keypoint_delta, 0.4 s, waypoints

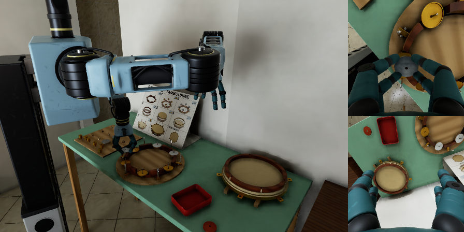R 135 287 850, 0 100 0, -46 0 89, 112, tips 19 -66 131, 19 66 131, -19 66 131, -19 -66 131. L -230 560 946, 0 100 0, 95 0 30, 19, tips 19 16 129, 19 -19 130, -19 -16 129, -19 21 130. Base. Camera 651, 0 38 92, 100 0 0

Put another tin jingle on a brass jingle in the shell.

R500500500500500500500500500 L500523484487501495515501504t500497499i500514495m500507497r500485494 B500500500
